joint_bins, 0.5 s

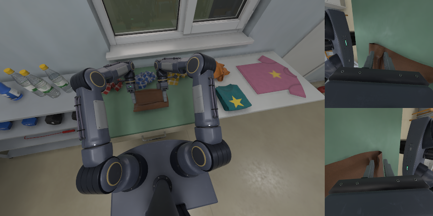R joints -5 64 8 64 -14 97 -67, 456 -105 805, -67 0 -75, -75 0 67, 26. L joints -6 68 5 56 -13 101 -69, 479 105 804, -67 0 -74, 74 0 -67, 26. Torso joints 435. Base. Head -10 60. Camera 40 -12 1432, 49 -9 -87, -18 -98 0

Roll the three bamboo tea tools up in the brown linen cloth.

124 118 128 127 122 117 129 79 125 116 128 131 123 114 127 80 128 128 128 128 128 128
